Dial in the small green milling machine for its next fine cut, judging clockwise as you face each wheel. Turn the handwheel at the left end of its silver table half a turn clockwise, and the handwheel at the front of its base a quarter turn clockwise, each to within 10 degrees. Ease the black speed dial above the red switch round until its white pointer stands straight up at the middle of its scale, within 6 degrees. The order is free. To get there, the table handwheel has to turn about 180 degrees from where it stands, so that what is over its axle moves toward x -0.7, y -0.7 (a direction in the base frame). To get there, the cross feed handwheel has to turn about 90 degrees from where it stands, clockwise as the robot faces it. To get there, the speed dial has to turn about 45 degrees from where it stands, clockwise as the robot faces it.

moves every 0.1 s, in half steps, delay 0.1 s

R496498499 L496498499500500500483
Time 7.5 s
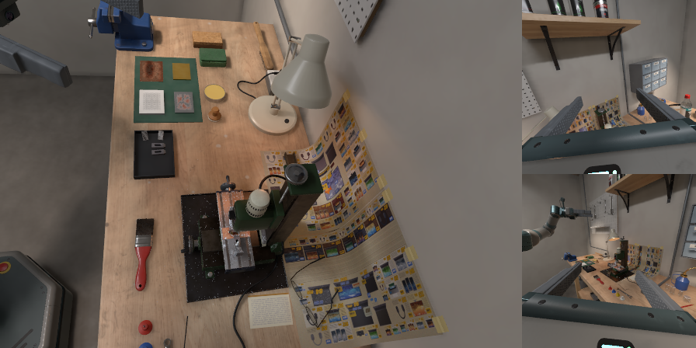C557 R434619184543507590588518457128e336658146 L468564330594507466466501406128e373590425

L502520498497500506500
L515556496492498517477
L527594494486496526500e519506497
L537622493483494534483e529510494
L542638492481492536500e535514493
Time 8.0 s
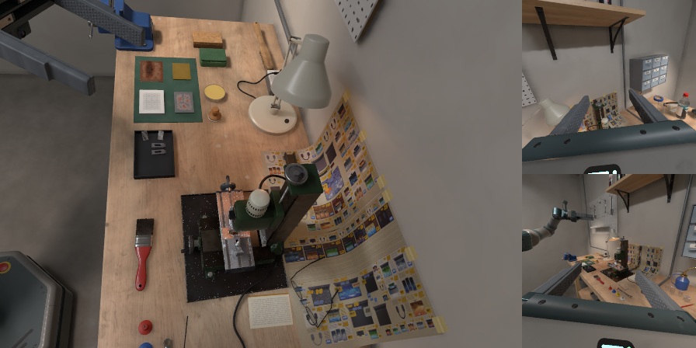C557 R434619183543507590588518457128e336658146 L472575329593516467468492406077e374591425

L544644492481490536483e542514490
L544646490481488536500e553516485
L546646490481486536483e557516486
L548644489481486534500e566518477
L550642489481484534491
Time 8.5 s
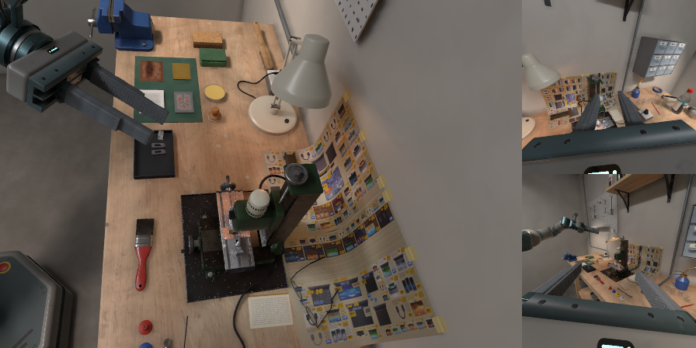C557 R434619184543507590588518457128e336658146 L481601328590531470478474406043e381593423

L552642487481484532500
L555640486479484531500
L559638484479484531500
L563634483479484531500
L569630482480484529500
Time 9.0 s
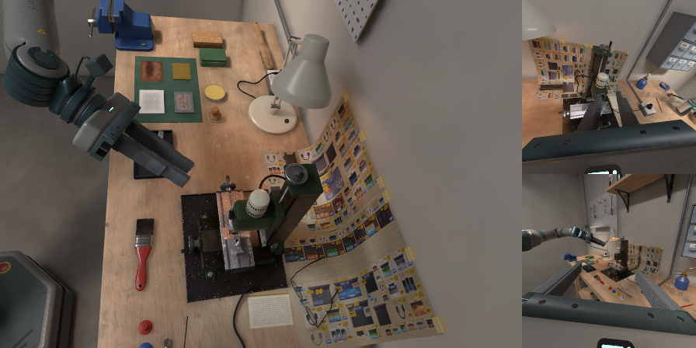C557 R434619183543507590588518457128e336658146 L493629325585546474495458410034e393597419

L574626478480484529500
L576612477482484526500
L572592476485486522500
L562566479490490515500
L547544484
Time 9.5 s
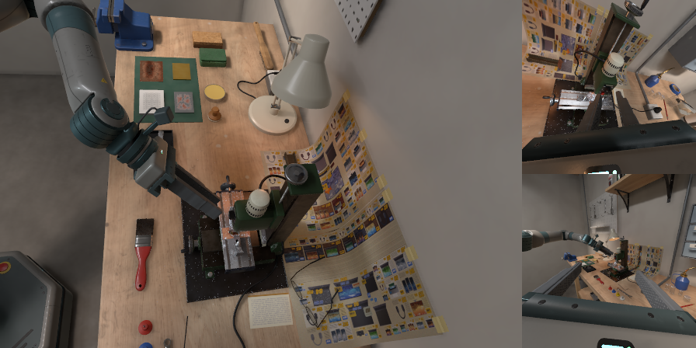C557 R434619183543507590588518457128e336658146 L509654321577559475514447417034e411604409

L528524490
hold
hold
L498498498
hold
hold
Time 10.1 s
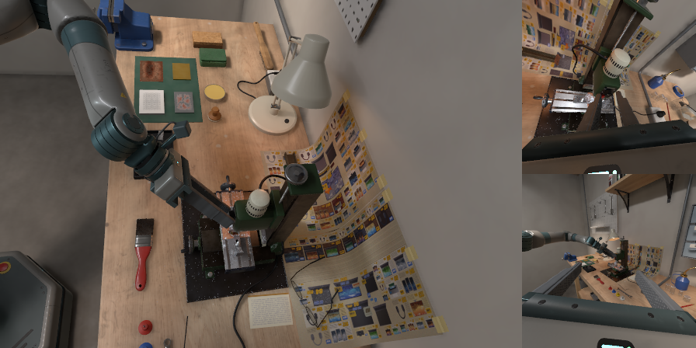C557 R434619183543507590588518457128e336658146 L513657319577559476515446417034e414605407

hold
hold
hold
L494494499
L494492499
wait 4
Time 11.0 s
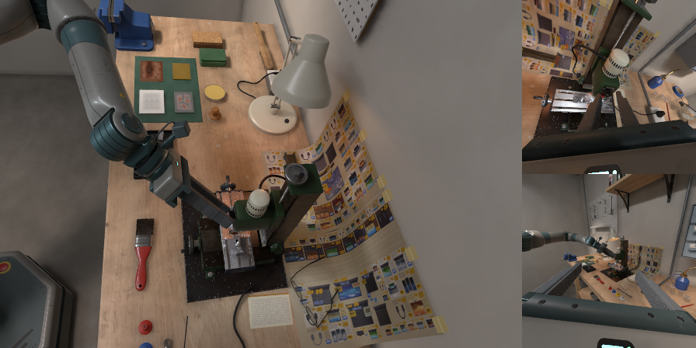C557 R434619183543507590588518457128e336658146 L513657319577559476515446417034e414605407

L498498500500500500474
hold
hold
hold
L498496498506502501500
L498498498520502503500
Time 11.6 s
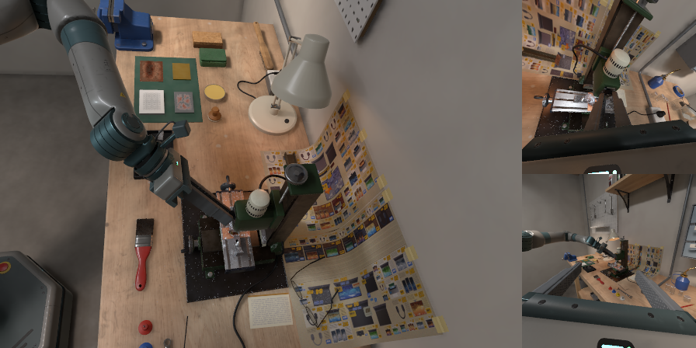C557 R434619184543507590588518457128e336658146 L513657320576560476516447417017e415605407

L498498500534502505500
L498498500542502506500
L498498500545500509500
L498498500547500509500
L498498500547500509500
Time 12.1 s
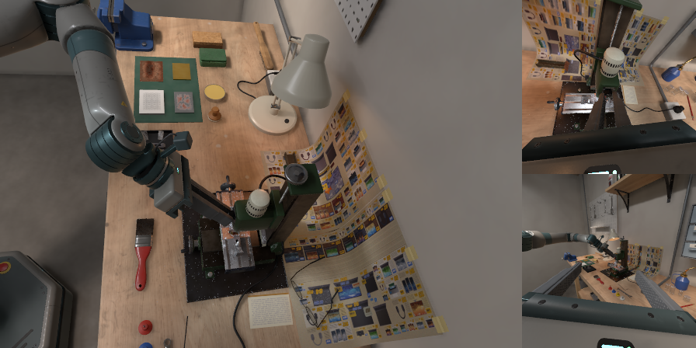C557 R434619183543507590588518457128e336658146 L513657320573568493518471406017e422609400

L498498500548500507500e559514438
L498498500548500507500
L498498502548500507500
L498498502547500509500
L498498502547500509500
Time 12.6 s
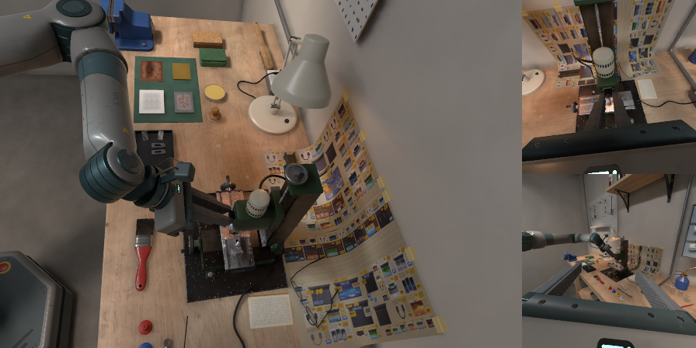C557 R434619184543507590588518457128e336658146 L513657320570570513518500402017e431611391

L498498502541500508500
hold
hold
L498498500
L498498500502500500500
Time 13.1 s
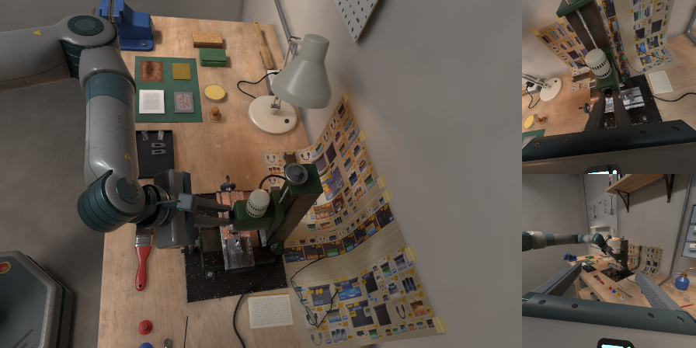C557 R434619184543507590588518457128e336658146 L512657321567569528518522404017e438612382

hold
hold
L498498500500500500517
hold
hold
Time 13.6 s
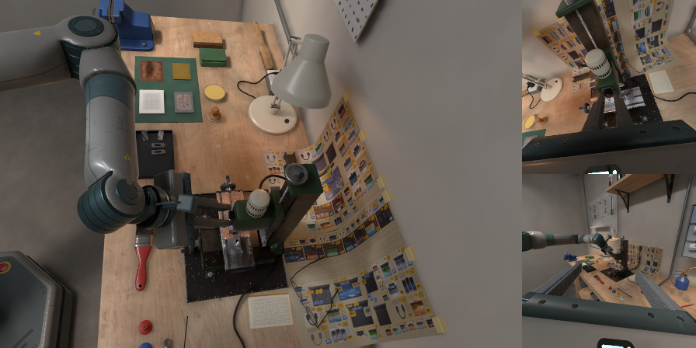C557 R434619183543507590588518457128e336658146 L513657321567569528518522404034e438612381

hold
L488490496
L473476490498500502500
R496498499 L450476481495500503497
L423496473491500509500
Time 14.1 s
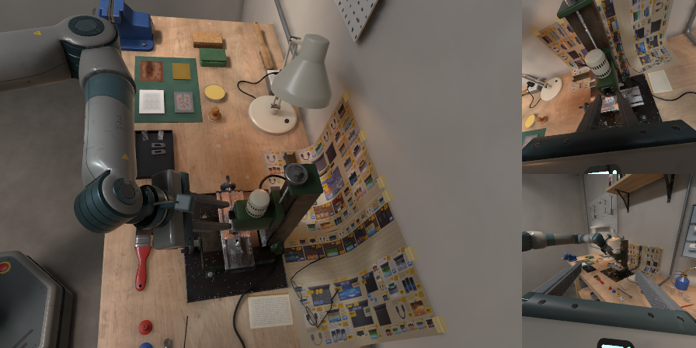C557 R434619184543507590588518457128e336658146 L510655319566570528518521404031e438612382

L404530468486500514500
L399568469482498516500
L407596474479498517496
L418616478479498519500
L434626480479498519500
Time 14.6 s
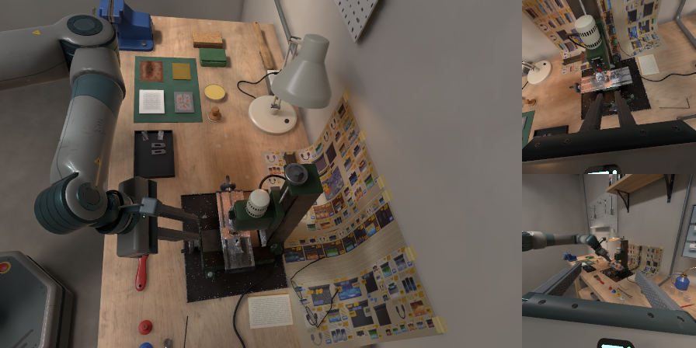C557 R434619183543507590588518457128e336658146 L493668314559578519517512402027e436614384

L450634485479498519500
L469628490479498517500
L492612497484498514500
L508586501489498508500
L516560502493500505500
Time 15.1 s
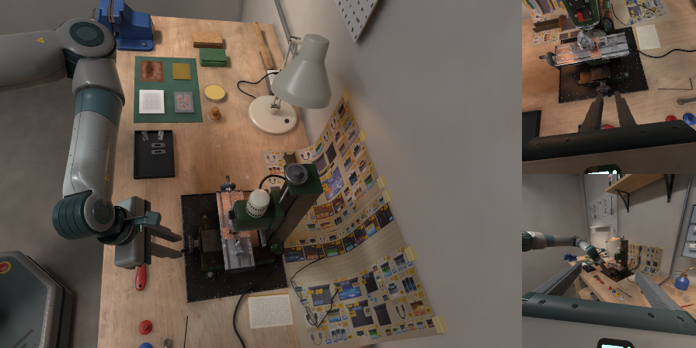C557 R434619183543507590588518457128e336658146 L487690312550586511518502402027e434619387

L514538502
hold
L502506500
hold
hold
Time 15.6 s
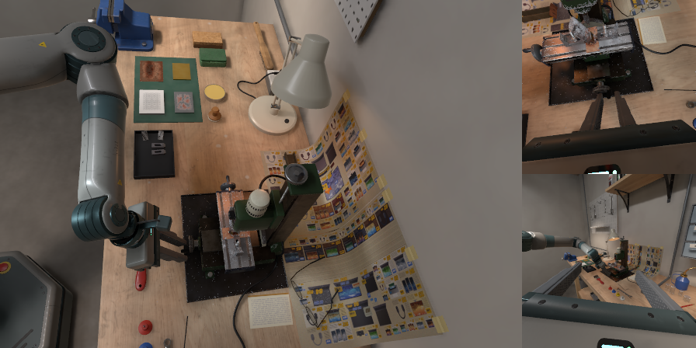C557 R434619183543507590588518457128e336658146 L490697312549587509517500402027e433621387

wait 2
L498498500500500500490
L498498502500500500482
hold
L498500500500500500497
L498506502
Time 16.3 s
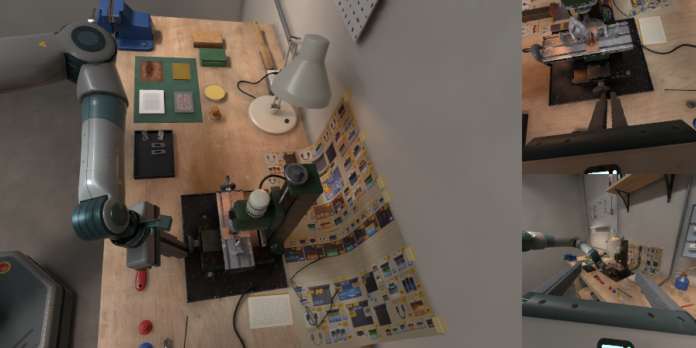C557 R434619183543507590588518457128e336658146 L490697312549587509517500402009e433621387

L498514502
L497520506500500500509
L497524508500500500500
L496516512
L496508514
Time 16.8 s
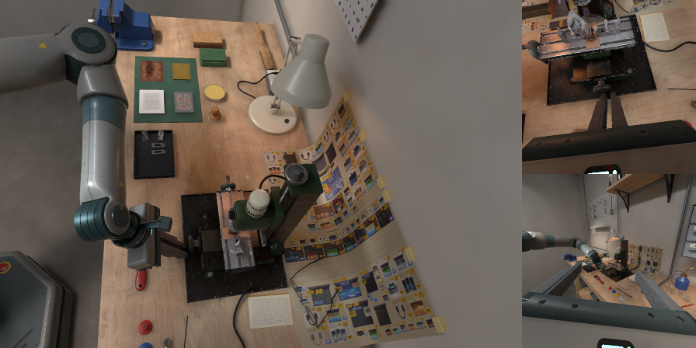C557 R434619183543507590588518457128e336658146 L490700313549587509518500402010e433622387

L495504518
L495500520
hold
hold
hold
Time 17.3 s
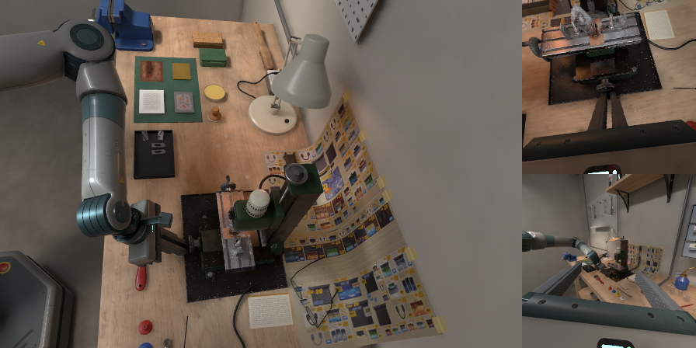C557 R434619183543507590588518457128e336658146 L489701316549587508517500402009e431621389

hold
hold
hold
L498496502500500500516
hold
hold
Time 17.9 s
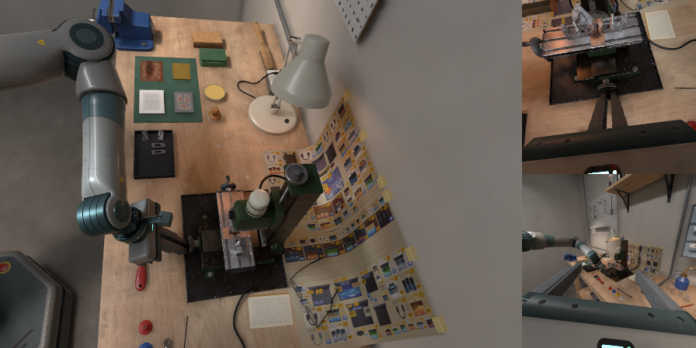C557 R434619183543507590588518457128e336658146 L489701316549587509518500402014e431621389

hold
L494494499
L486478498498496500500
L478458499494492499500
L477444509486480500500
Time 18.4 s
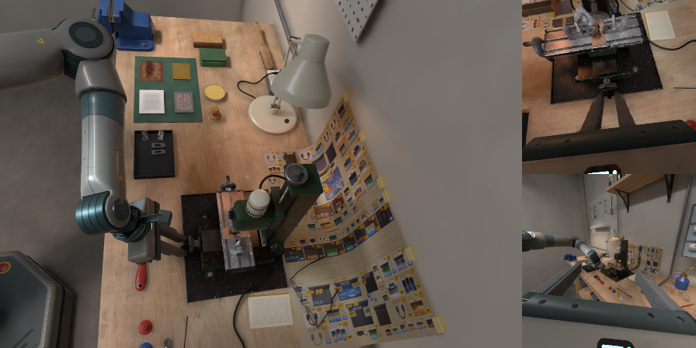C557 R434619183543507590588518457128e336658146 L489700316549587509518499402026e431620389

L479436519478470499500
L489438533474462500500
L500442544471458502500
L510450554469456502500
L516456557469456502500
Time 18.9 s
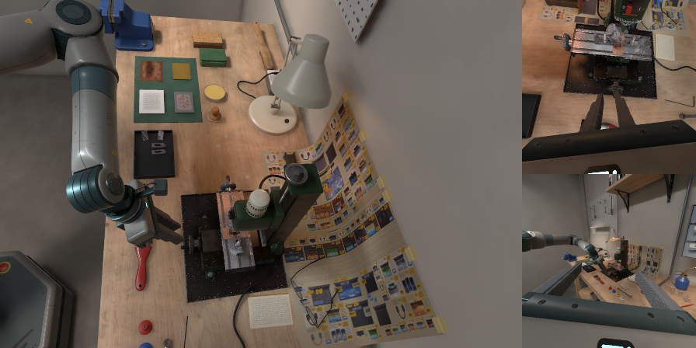C557 R434619183543507590588518457128e336658146 L487688322547588505542483411026e425613397

L519460561469456502500
L521464562469458502500
L523466562470458500500
L527470563470458500500
L527472563470458500500
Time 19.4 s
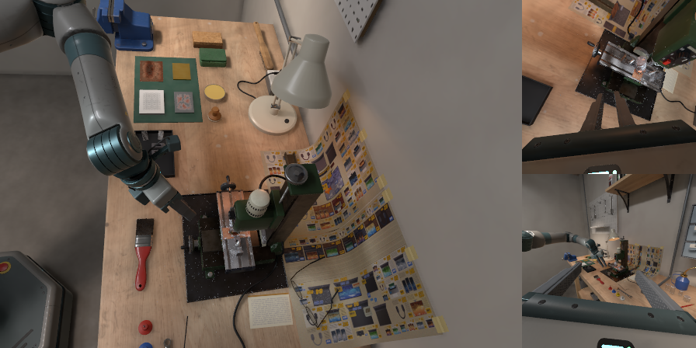C557 R434619183543507590588518457128e336658146 L491681335545589500565467432026e416606406

L531476563467456501500
L531478563467456501500
L533480563469456502500
L535484564470458500500e473490520
L538486562470458500500e478496515
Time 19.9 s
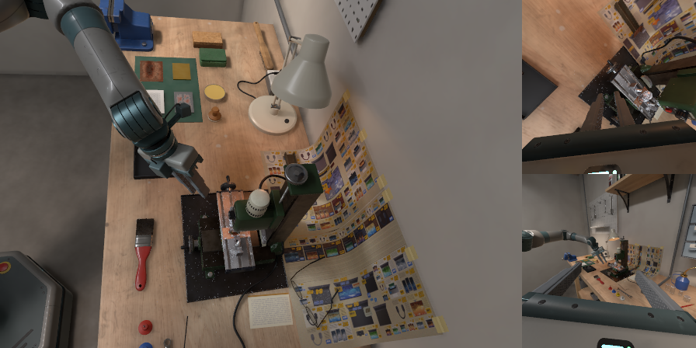C557 R434619183543507590588518457128e336658146 L497678346545589495581457459026e410602410

L540492562470458500500
L542498561470456500500
L545508555470456500500
L546516547470458500500
L544530535474462500500
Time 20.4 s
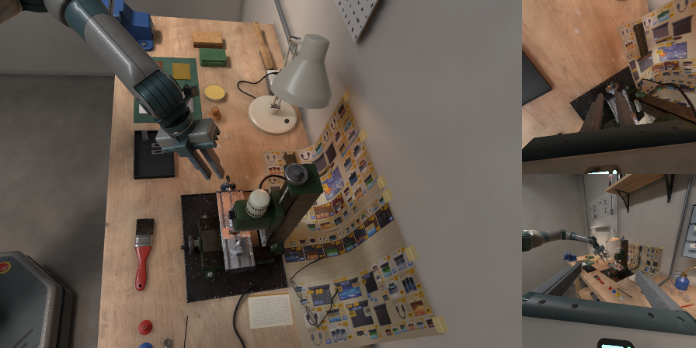C557 R434619183543507590588518457128e336658146 L507678359548587490588452498026e405601413

L542542520478468501500
L533544507486478500500
L524538499
L512524498
hold
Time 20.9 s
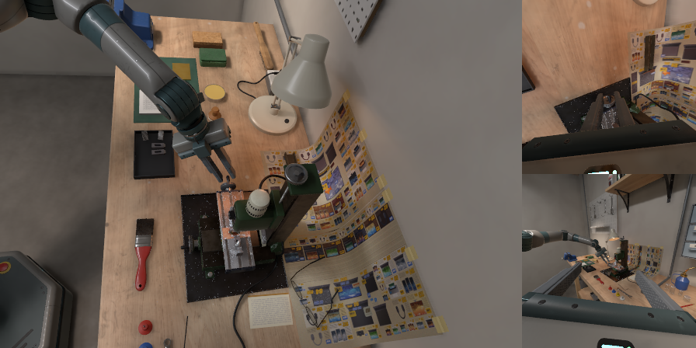C557 R434619183543507590588518457128e336658146 L514686361549586488587453515026e409603410

hold
hold
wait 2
L498496500
L498496500500500500484
hold
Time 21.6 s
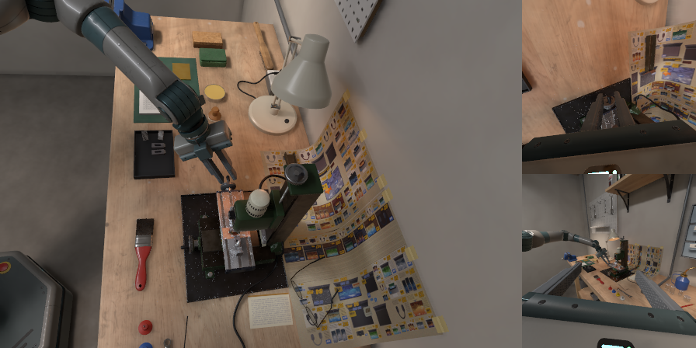C557 R434619183543507590588518457128e336658146 L514687361549586488587453515023e410604410

hold
L498496500500500500497
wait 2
L496496499
L492496499
L486496498
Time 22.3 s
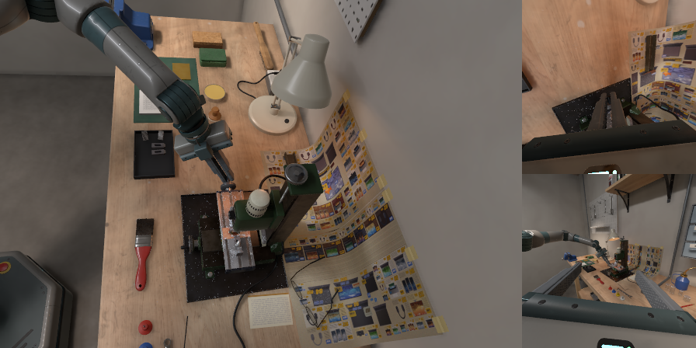C557 R434619183543507590588518457128e336658146 L514687361549587488587453516009e410604410

L480500497
L476504497
L476510497500500500509
L480516497
L484524498
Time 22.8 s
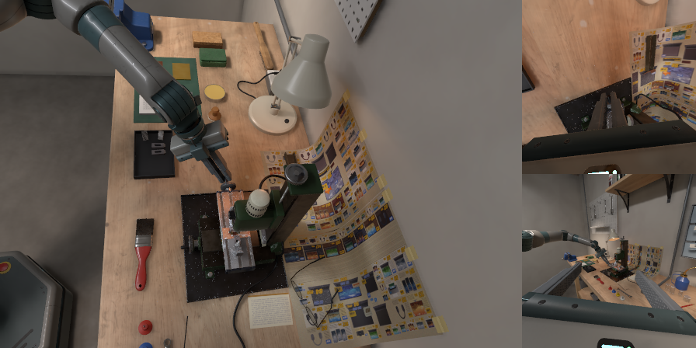C557 R434619183543507590588518457128e336658146 L511687360550586488586452516009e408603411

L492526501
L498526502
L502524502
L506522501
L510520501
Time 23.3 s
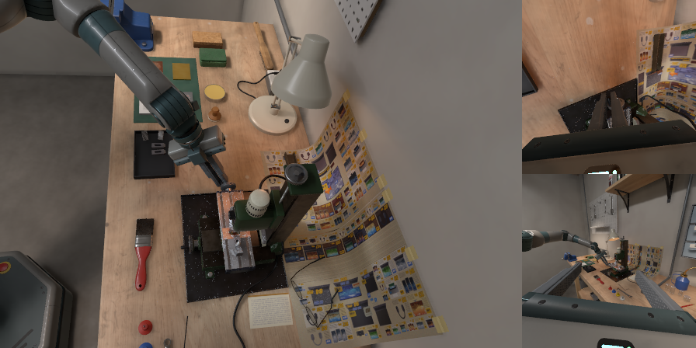C557 R434619183543507590588518457128e336658146 L511692360549586488587453516010e409603410

L514518502
L516516502500500500500
L518512503
L518508505
L514504504
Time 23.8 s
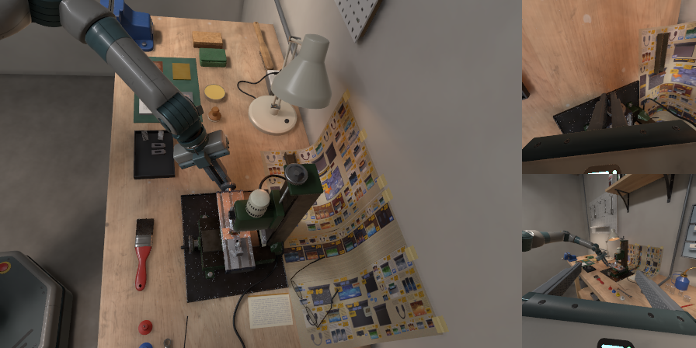C557 R434619183543507590588518457128e336658146 L514696361549586488587453516010e412605408

hold
hold
L500496500
hold
hold
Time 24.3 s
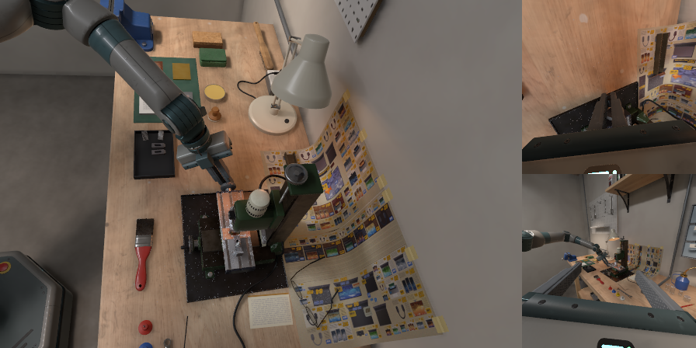C557 R434619183543507590588518457128e336658146 L515697361549586488587453516009e413606408

hold
hold
hold
L498496500500500500516
hold
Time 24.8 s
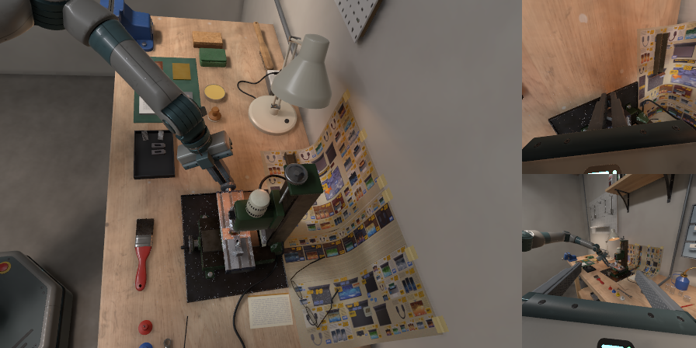C557 R434619183543507590588518457128e336658146 L515697361549586488587453516026e413606408

L496496499
L486480502
L473458504500500500522
L454428508
L436402507500500500522
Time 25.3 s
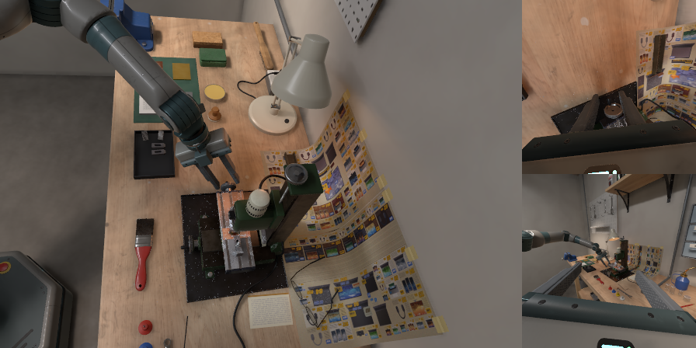C557 R434619183543507590588518457128e336658146 L513693362549586488587453516047e411605409

L428392506e436466539
L427396504
L445424500
hold
L486482500
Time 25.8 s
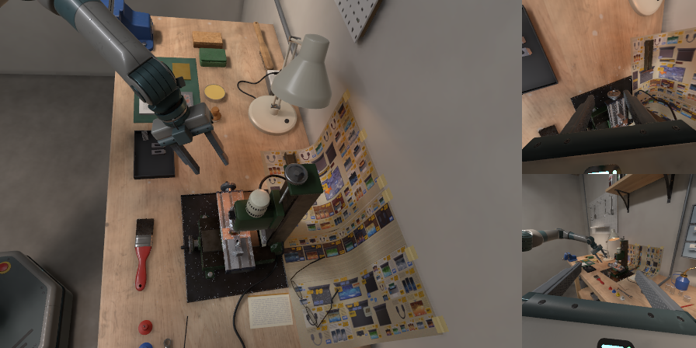C557 R434619183543507590588518457128e336658146 L501675363549586488587453516070e399598416

L494494497
hold
hold
hold
hold
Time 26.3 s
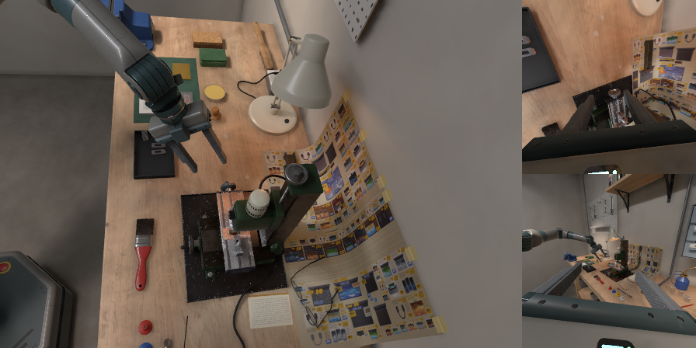C557 R434619184543507590588518457128e336658146 L501674362549587488587453516070e398597417

hold
hold
hold
hold
hold
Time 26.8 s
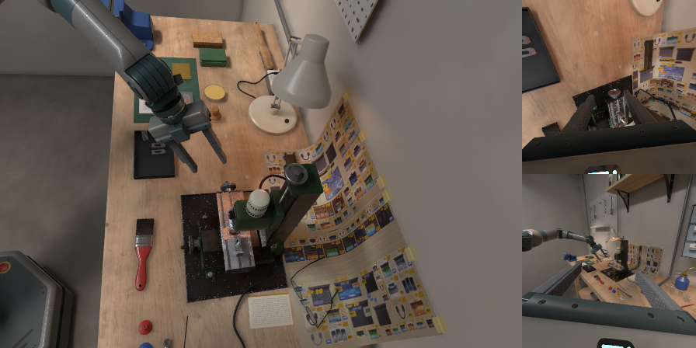C557 R434619183543507590588518457128e336658146 L501674362549587488587453516070e398597417

hold
hold
hold
hold
hold
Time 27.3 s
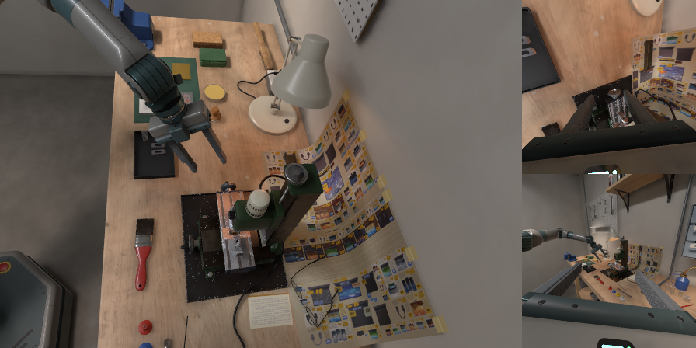C557 R434619183543507590588518457128e336658146 L501674362549587488587453516070e398597417

done
